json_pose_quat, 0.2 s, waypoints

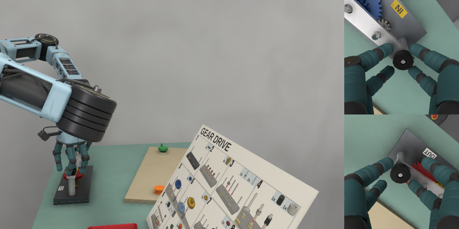R 304 -74 106, 0 0 -100, -34 94 0, 36, tips 19 -18 131, 19 35 133, -19 18 131, -19 -31 133. L 369 139 104, -1 0 -100, -48 88 0, 20, tips 18 18 131, 19 -18 131, -19 -18 131, -19 18 131. Base. Camera 165 -937 424, 48 86 -17, 88 -48 3
{"right": {"position": [0.304, -0.074, 0.106], "rotation": [0.002, 0.171, -0.985, 0.000], "gripper": 0.036, "thumb": [0.019, -0.018, 0.131], "index": [0.019, 0.035, 0.133], "middle": [-0.019, 0.018, 0.131], "ring": [-0.019, -0.031, 0.133]}, "left": {"position": [0.369, 0.139, 0.104], "rotation": [0.003, 0.247, -0.969, 0.001], "gripper": 0.020, "thumb": [0.018, 0.018, 0.131], "index": [0.019, -0.018, 0.131], "middle": [-0.019, -0.018, 0.131], "ring": [-0.019, 0.018, 0.131]}, "base": [0.000, 0.000, 0.000]}

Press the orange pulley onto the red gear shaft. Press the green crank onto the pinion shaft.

{"right": {"position": [0.304, -0.075, 0.116], "rotation": [0.002, 0.169, -0.986, 0.000], "gripper": 0.021, "index": [0.019, 0.020, 0.131], "middle": [-0.019, 0.019, 0.131], "ring": [-0.019, -0.019, 0.131]}, "left": {"position": [0.368, 0.139, 0.114], "gripper": 0.021, "index": [0.019, -0.019, 0.131]}}
